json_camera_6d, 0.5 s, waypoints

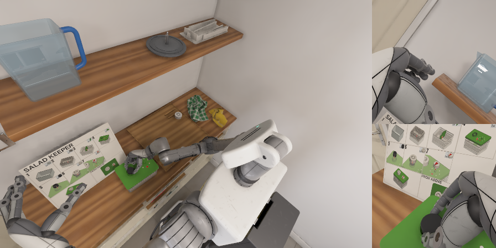R -307 253 962, -38 90 23, -89 -42 17, 17, tips 15 27 134, 17 73 135, 7 48 68, -11 46 60. L -311 143 404, -12 -69 71, 92 19 34, 104, tips 9 10 133, 25 -112 135, 6 -113 135, -11 -113 131. Base. Camera 1083, 15 -61 -78
{"right": {"position": [-0.307, 0.253, 0.962], "rotation": [-0.251, 0.145, -0.957, -0.892, -0.419, 0.170], "gripper": 0.017, "thumb": [0.015, 0.027, 0.134], "index": [0.017, 0.073, 0.135], "middle": [0.007, 0.048, 0.068], "ring": [-0.011, 0.046, 0.060]}, "left": {"position": [-0.311, 0.143, 0.404], "rotation": [0.368, -0.697, -0.615, 0.922, 0.189, 0.338], "gripper": 0.104, "thumb": [0.009, 0.010, 0.133], "index": [0.025, -0.112, 0.135], "middle": [0.006, -0.113, 0.135], "ring": [-0.011, -0.113, 0.131]}, "base": [0.000, 0.000, 0.000]}

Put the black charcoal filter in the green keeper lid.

{"right": {"position": [-0.305, 0.248, 0.955], "rotation": [-0.252, 0.145, -0.957, -0.893, -0.417, 0.172], "gripper": 0.020, "thumb": [0.014, 0.025, 0.133], "index": [0.017, 0.075, 0.135], "middle": [0.007, 0.048, 0.068], "ring": [-0.011, 0.046, 0.060]}, "left": {"position": [-0.311, 0.142, 0.404], "rotation": [0.370, -0.697, -0.615, 0.922, 0.190, 0.339], "gripper": 0.104, "thumb": [0.009, 0.010, 0.133], "index": [0.025, -0.112, 0.135], "middle": [0.006, -0.113, 0.135], "ring": [-0.011, -0.113, 0.131]}, "base": [0.000, 0.000, 0.000]}
